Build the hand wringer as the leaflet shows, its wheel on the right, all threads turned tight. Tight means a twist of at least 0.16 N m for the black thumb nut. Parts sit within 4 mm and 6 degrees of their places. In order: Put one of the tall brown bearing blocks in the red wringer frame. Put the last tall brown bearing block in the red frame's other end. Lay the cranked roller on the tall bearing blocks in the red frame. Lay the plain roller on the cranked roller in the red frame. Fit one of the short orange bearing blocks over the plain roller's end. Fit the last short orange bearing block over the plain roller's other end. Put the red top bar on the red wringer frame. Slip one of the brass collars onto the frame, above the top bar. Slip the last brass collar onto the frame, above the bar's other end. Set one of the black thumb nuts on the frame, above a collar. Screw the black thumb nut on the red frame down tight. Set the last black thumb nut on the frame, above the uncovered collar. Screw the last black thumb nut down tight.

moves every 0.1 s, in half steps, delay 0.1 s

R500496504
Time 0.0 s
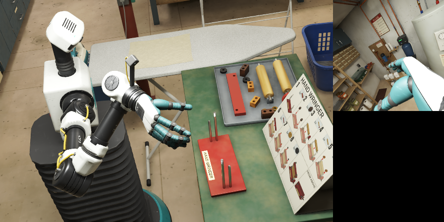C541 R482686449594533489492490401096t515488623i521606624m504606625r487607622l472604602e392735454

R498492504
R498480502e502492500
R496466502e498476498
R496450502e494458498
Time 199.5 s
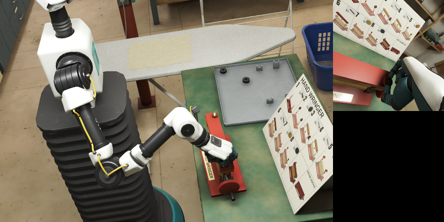C541 R504782494500600500599500486009t517530607i518563608m506545565r490543557l478541552e410772487

R499508503
R499508503
hold
hold
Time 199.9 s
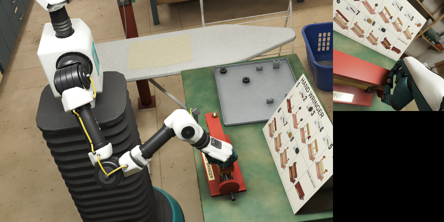C541 R504784494500600501599500486009t517530607i518563608m506545565r490543557l478541552e409773488

hold
Rt499501499i501496498
Rt500501500i500499500
Rt500499500i500501500
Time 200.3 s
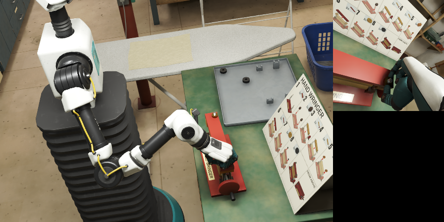C541 R504785494500600501599500486009t517530607i518563608m506545565r490543557l478541552e409773488

Rt500497500i499503500
Rt500494501i500505499
Rt499491500i499509499m500499504r500500502l500499502
Rt499495500i499506500m500499507r501497504l501497503
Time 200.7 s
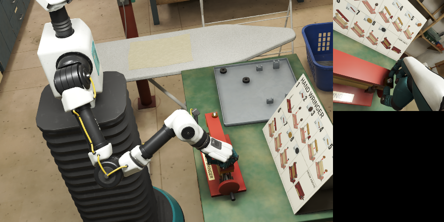C541 R504785494500600501599500486016t517525607i517567608m506545565r490543557l478541552e409773488

Rt500499499m500499507r500499503l501498504
R499494503m500500505r500500502l500500502
R499478503m500500503r500500502l500500502
R499458503m500500502l500500502
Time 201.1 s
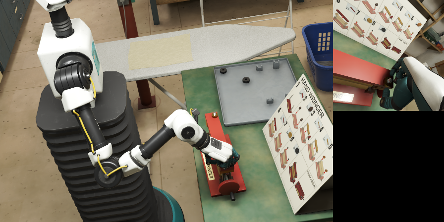C541 R504784494500600501599500486020t517522607i517572608m506543573r490541561l478540556e409772488

R502434506498498501500r500500502
R506428513498494501500r500500502l501500502
R512456521498490504500r500500502
R515496526496488505500r500500502l500500502
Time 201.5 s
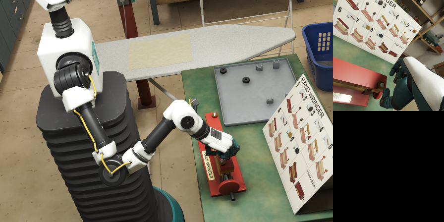C541 R505773495500600500599500488020t517523607i517572608m506543574r490541564l479539558e414770487

R512512521498490504500r500500502l500500501
R505506511
Rr500499501
hold
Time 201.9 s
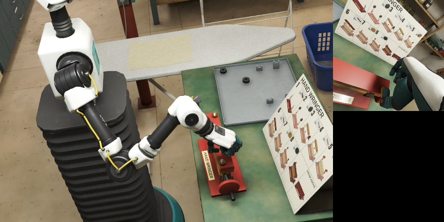C541 R507774498498600498600502494020t517523607i517572608m506543574r490541566l479539560e419772493

hold
hold
hold
B500500506
B500500518
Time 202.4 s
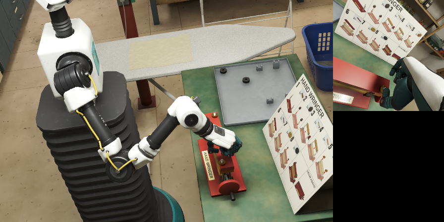C541 R507774498498600498600502494020t517523607i517572608m506543574r490540566l479539560e419772493

B501500531
B501501543
B501501554
B501501563
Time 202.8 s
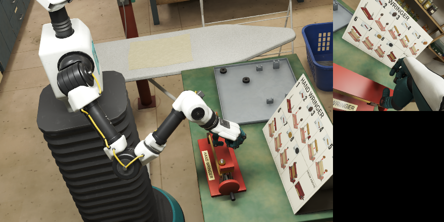C541 R514774510498600498600502504020t517523607i517572608m506543574r490540566l479539560e429772498

B501501571
B501501575
B501501579
B501501580
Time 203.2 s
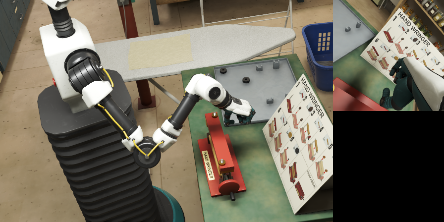C541 R526774540498600498597502524020t517523607i517572608m506543574r490540566l479539560e446772511

B501501579
B501501574
B502501568
B501500561
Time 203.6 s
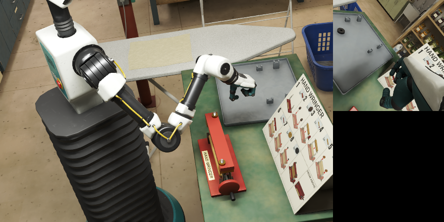C541 R532774575499600497589502545020t517523607i517572608m506543574r490540566l479539560e460772528

B501500552
B501501541
B501501528
B500500515
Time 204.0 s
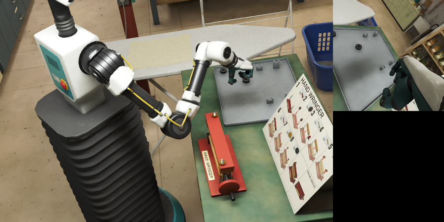C541 R531774596499600497582502558020t517523607i517572608m506543574r490540566l479539560e466772538

hold
hold
hold
hold
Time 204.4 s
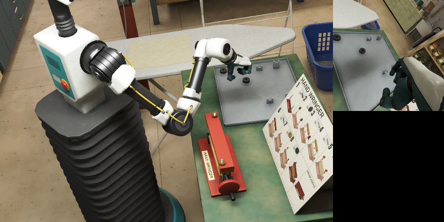C541 R531774599499600497581502559020t517523607i517572608m506543574r490540566l479539560e466772539

hold
hold
Rt500498504i499503506
Rt501489513i498514514
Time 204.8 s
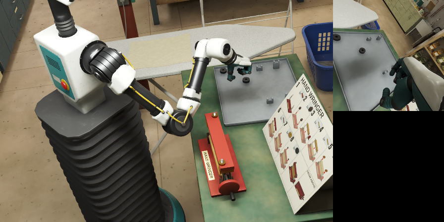C541 R531774599499600497581502559020t517523607i517572608m506543574r490540566l479539560e466772539

Rt500477517i498526516
Rt499470512i500528509
Rt499476504
Rt498487499i501507499
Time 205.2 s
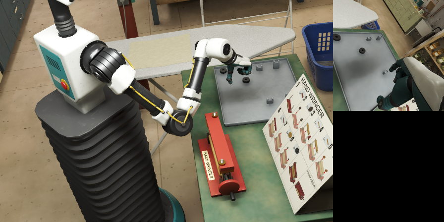C541 R531774599499600498581502559062t516496625i515602625m506543574r490540566l479539560e466772539

hold
hold
R502508518500494500500t500505501i500495501
R508522537498488500500t500511501i500489501
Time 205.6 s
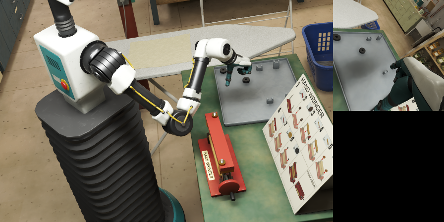C541 R531775599499600498580502560069t515489623i515604624m506543574r490540566l479539560e466772540

R513538564498482500500t500514501i500487501
R517546580498478500500t500513500i500487500
R522554593498478500500t500512500i500487500
R526556597500482498500t500512500i500487500
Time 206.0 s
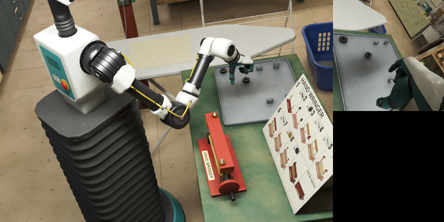C541 R534783611499600496572503569047t515504624i515589625m506543574r490540566l479539560e464775553

R527556600502490498500t500503500i500498500
R527556602504494498500t500507500i500495500m500500499r500500498l500500499
R527558600504498498500t500503500i500496500m500500501r499500500l501500500
R526562595504500498500r500500501
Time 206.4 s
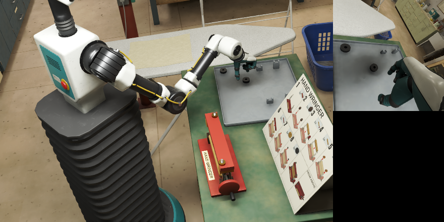C541 R540795631499600497567503574034t515513625i515580625m506543574r490540565l478539559e462773573

R522562577504500496500t500503500m500500501r500500501l500500501
R516558556i500497500m500500499l500500499
R509548531t500507499i500493499m500500497r500500497l500500498
R504534515t500501500i500498500m500500499r500500499l501500500
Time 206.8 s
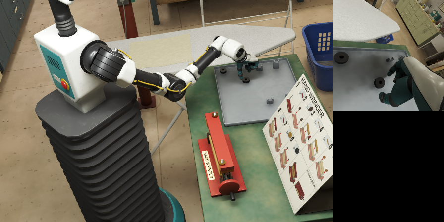C541 R545808647500600499567501574026t515517624i515574625m506543573r490540566l479539559e462766586

R500518504i500502500m500500501r500500501l500500501
R498504500
Rr500500501
hold
hold
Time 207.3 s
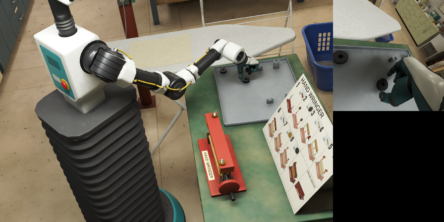C541 R545811647500600500567500574027t515517624i515576625m506543574r490540566l478539560e462766587

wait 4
R496498498
R496502498502502500500
R498506500
R498506500502504500500
R498506500500502500500
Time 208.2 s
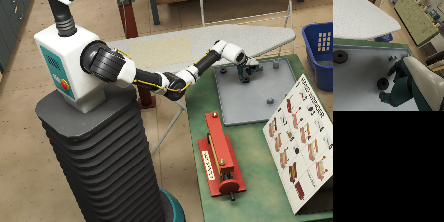C541 R545812647500600500568500574028t515517624i515576625m506543574r490540566l478539560e462766586

R496508500
R496508502
R496506502
R498506500
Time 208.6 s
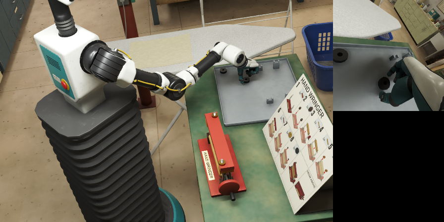C541 R545814647500600500568500573028t515517624i515576625m506543574r490540566l478539560e461766586

R498506500
R498504500
hold
hold
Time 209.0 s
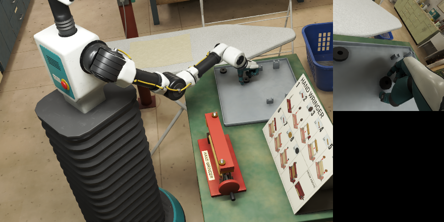C541 R545816647500600500568500573028t515517624i515576625m506543574r490540566l478539560e462766586

hold
Rt500506500i500496500
hold
Ri500496500
Rt500505500i500496500
Rt500504500i500496500
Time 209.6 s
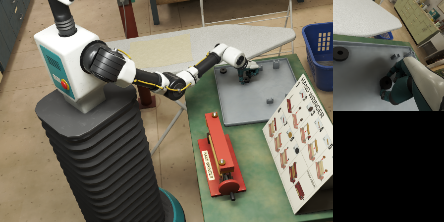C541 R545816647500600500568500573019t515523625i515572625m506543574r490540566l478539560e462766586

Rt500504500i500496500
Rt500502500i500498500
Rt500506499i500494499m500500498r500500498l501500498
Rt501508498i501492498m500500497r500500497
Rm500500497r500500497l501501497
R498486500t500510498i501491498m500500497r500500497
R496468500m500500497r500500497l501500497
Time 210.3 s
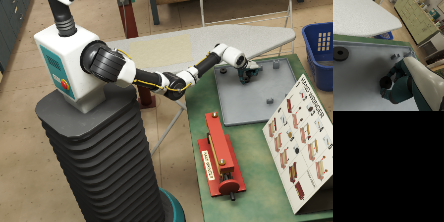C541 R545816647500600500568500573016t516525624i515570625m506543571r490540563l479540557e462766586

R494444495500498500500m500500497r500500497l500500498
R489426487500494500500m500500497r500500497l500500498
R483416474500486500500t501509498m500500497r500500497l500500498
R473414457498476498500
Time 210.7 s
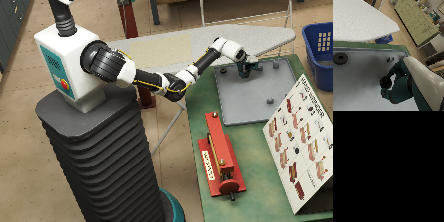C541 R544803644500600501565499576016t515526625i515570625m506544567r490540560l479540554e462768584

R464420444498470498500m500500497r500501498l500501498
R459430437498466500500
R460442441500468500500
R467456452500472500500m500501498r500501499l500501499
